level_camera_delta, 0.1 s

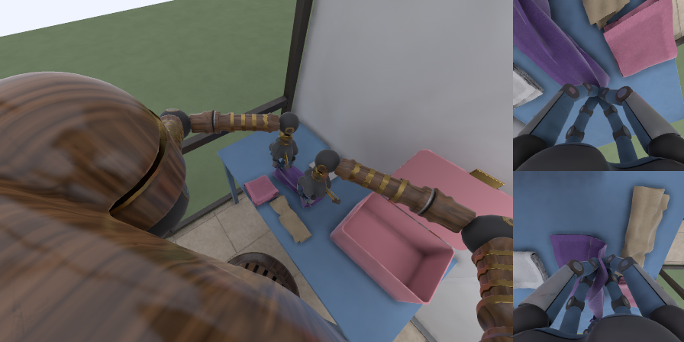R 239 793 356, 0 100 0, -98 0 17, 2, tips 0 -9 181, 15 4 180, 2 12 182, -14 -1 180. L 122 780 523, 0 100 0, -68 0 -73, 3, tips 0 9 179, 13 1 178, 0 -13 179, -12 0 178. Base. Head 35 58. Camera 1685, 0 85 53, 100 0 0

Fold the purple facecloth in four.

R512504507496499505498t500512493i484497491m497482489r515501492 L510507506500499500497t500493496i489499494m500511494r510500495 B500500500 E499500
